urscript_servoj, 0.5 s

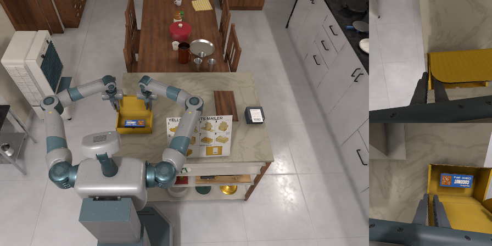R joints 94 25 -94 88 -90 86 67, 678 -109 185, 6 0 -100, 7 100 1, 14. L joints 93 25 -92 88 89 -88 68, 677 111 184, 6 1 -100, 9 -100 0, 14. Torso joints 752. Base. Camera -468 -287 1637, 57 -3 -82, -2 -100 3
servoj([1.6445, 0.4422, -1.6356, 1.5349, -1.5623, 1.5042, 1.1611]) # right
rq_move(226) # right
servoj([1.6190, 0.4409, -1.5971, 1.5344, 1.5528, -1.5416, 1.1848]) # left
rq_move(227) # left
set_torso([0.752])
set_base([0.000, 0.000, 0.0000])

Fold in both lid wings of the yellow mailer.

servoj([1.6457, 0.4270, -1.6376, 1.5227, -1.5561, 1.5158, 1.1701]) # right
rq_move(254) # right
servoj([1.6188, 0.4281, -1.5966, 1.5240, 1.5584, -1.5496, 1.1978]) # left
rq_move(255) # left
set_base([0.000, 0.000, -0.0004])
